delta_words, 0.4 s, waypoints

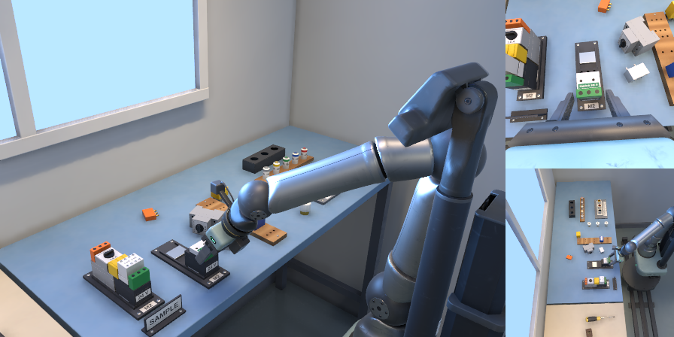R -78 623 864, -44 82 37, 65 0 76, 60. Base. Camera 698, 1 43 90, 100 -2 0

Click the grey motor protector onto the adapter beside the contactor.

R right 2 up 42 away 11 tipnear 2 cw 9 tipright 1
